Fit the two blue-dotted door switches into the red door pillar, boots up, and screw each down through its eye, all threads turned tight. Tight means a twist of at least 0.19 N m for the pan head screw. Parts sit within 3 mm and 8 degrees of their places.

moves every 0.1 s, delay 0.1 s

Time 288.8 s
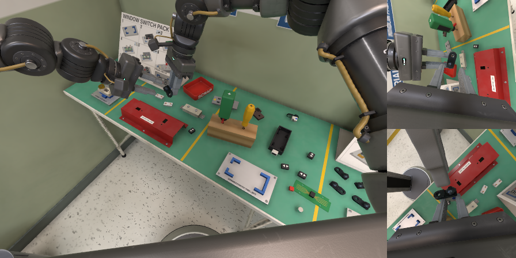C553 R481599363470594486456499590021e551521332 L471590358569563535443578473033e373530299 E494553

R500500500 L504503502499500500500
L508506504
L511509506499500500500
L512510507499500500500
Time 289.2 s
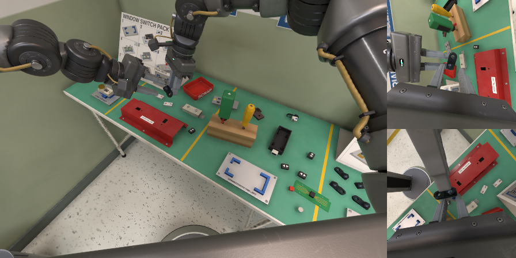C553 R481599363470594486456499590021e551521332 L473591359569563534443577473033e374531300 E494553

L511509506
L510508505
L507506503
L506504502
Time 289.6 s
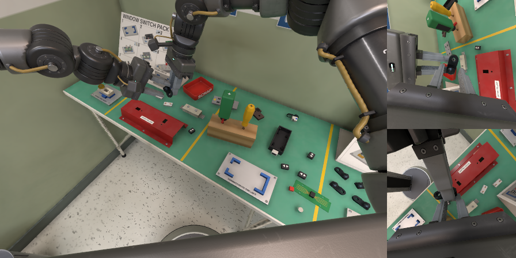C553 R481599363470594486456499590021e550521331 L477595361569564534443577472033e378533304 E494553

L503502501
hold
L500500500
L500500500500500500479
hold
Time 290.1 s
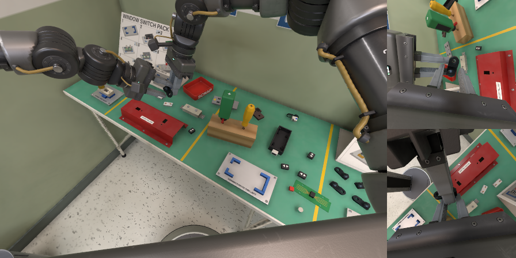C553 R481599363470594486456499590021e550521331 L478596362569564534443577472033e379534305 E494553

hold
hold
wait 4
R500500500500500500514
hold
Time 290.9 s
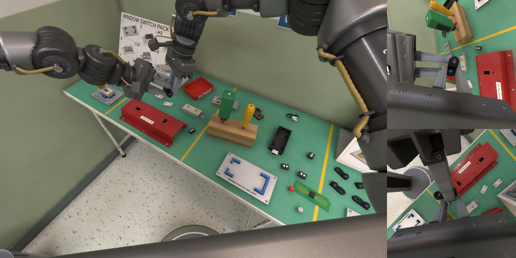C553 R481599363470594486456499590021e550521331 L478596362569564534443577472021e380534305 E494553

hold
hold
hold
hold
R502494500 L498498499
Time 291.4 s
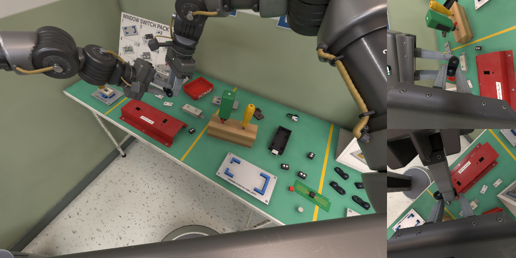C553 R481599363470594486456499590035e550521331 L478596362569564534443577472021e380534305 E494553

R505485502500501500500 L494495497
R510475503500504500500 L490491495499499501500
R515468503500510500500 L486490494497498503500
R524465503500519500500 L484492496495496506500
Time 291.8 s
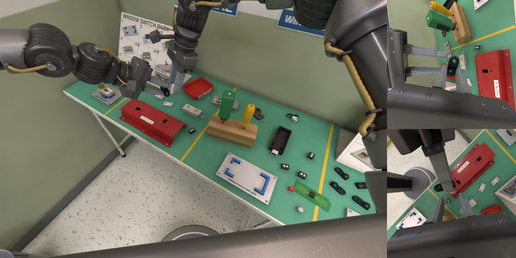C553 R483593364470594487459499591035e552518330 L475594361569564534443577471021e378533303 E494553

R536469502500529501500 L482497499493494508500e504478496
R549478501500535501500 L481502504492493510500
R560488501501536501500 L480507508491493511500
R565497500501534501500 L479510511491493510500
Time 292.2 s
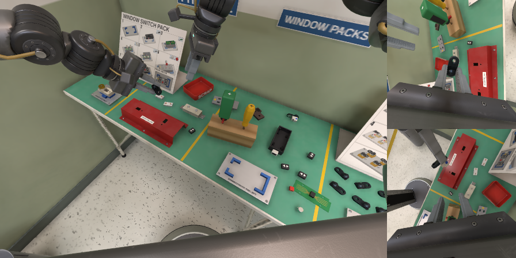C553 R498582365466594500496499600035e570512329 L468593361559574532438567460021e379525302 E494553

R568505500500532501500e568506485 L478513513492493509500
R568511499500530501500e563508482 L478515514492494508500
R568515499500528500500 L480516514493494508500
R568518499500526500500 L482516514494494508500
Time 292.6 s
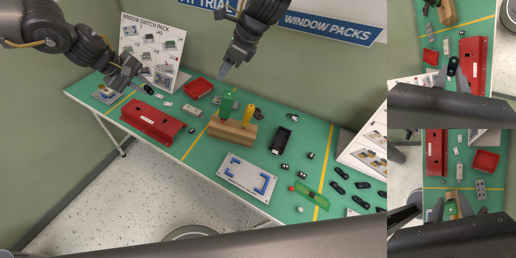C553 R524584365468594515538498592035e597514323 L460598366547584528434554447021e383522304 E494553

R568521499500525500500 L482517515494494508500
R568523500500525501500 L481517515494495508500
R567525500500524500500 L482517515494495507500
R566527500500524500500e540520474 L482518514494495507500
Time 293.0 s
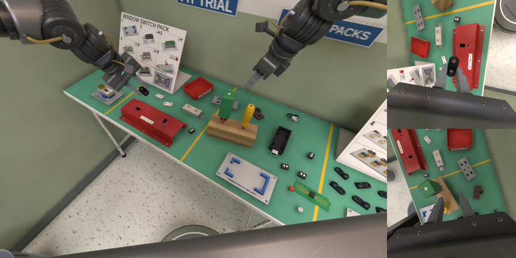C553 R550592364474593526567498574035e617522315 L453605372536590524434543439021e389523308 E494553

R565529500500524500500e537520473 L483519515494495507500
R564531501500525500500e533521474 L483519515494495507500
R563532502500526500500e529523476 L484520514494494507500
R562535502501526500500e525523477 L484521514494494508500
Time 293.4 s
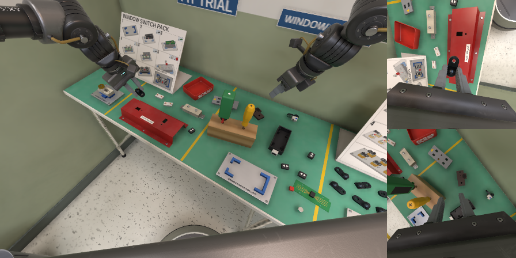C553 R575604365484593532587499549035e632530304 L446612378526595518435531431021e397525312 E494553

R561537503501527500500 L484521514494494508500
R559540504501529501500 L485522513493494509500
R556543506500532501500 L485523512492493509500e536525516
R549546509501533501500 L487524511492493510500e541530516
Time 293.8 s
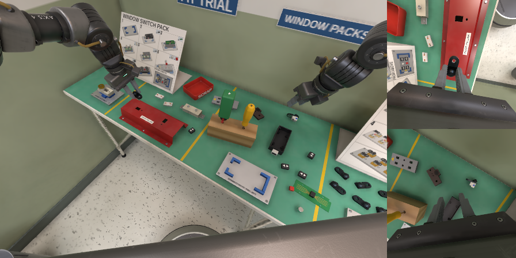C553 R599618366496593537599499513035e640539296 L440620383514598511438518424021e408530318 E494553

R541547511501533500500 L489525508492493510500e545536515
R529543512501529500500 L492524505493494509500e546534512
R517535511501521500500 L495523502495496506500e537532507
R508523508501513500500 L497516501497498504500
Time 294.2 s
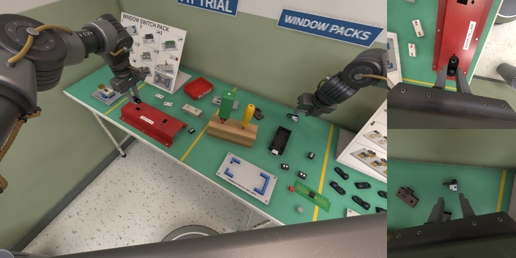C553 R614636370510593536596500472035e640547297 L436630386502600501444502417021e424543323 E494553

R502510503 L498509499
hold
hold
hold
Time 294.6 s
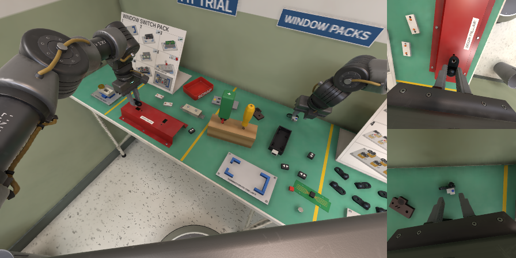C553 R615640371513592536594501465035e638549301 L436633386500600500445500417021e431549324 E494553

hold
hold
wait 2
R499499500
hold
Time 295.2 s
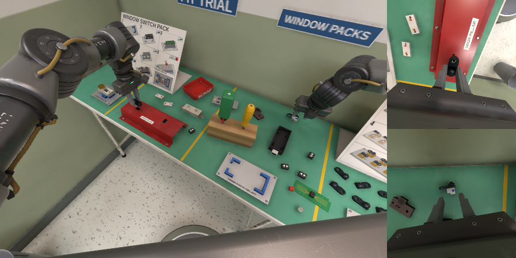C553 R615640371513592536594500465035e638549301 L436633386500600500445500417021e431549324 E494553

hold
hold
R500506502499501500500 L500504499500499499500
R500513504499503500500 L501508498501499499500
R501519506500504499500 L501511498
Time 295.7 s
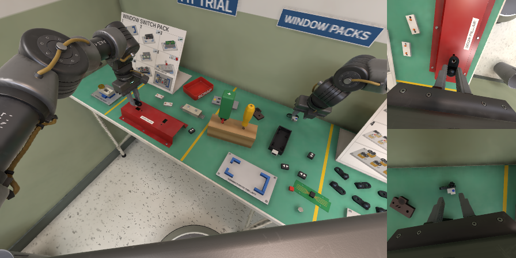C553 R615641372513593536594500465035e637549301 L436633386500600500445500416021e431549324 E494553

R501519507500504499500 L501510499
R502517506 L501509499500500499500
R502514505 L501506499
R502511504 L500504500
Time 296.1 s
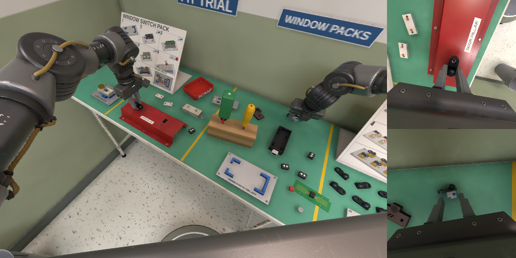C553 R615648374515593534592499460035e634553305 L436638385501600501445501416021e429551324 E494553

R501509502500500500477
hold
R500501501 L499500499
L498501500
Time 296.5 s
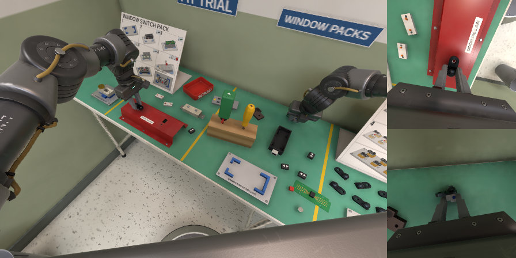C553 R616652375515593534592499460022e633555306 L436639385501600501446501416021e429552324 E494553

L498502501
L499504501
L500506500
L500508500
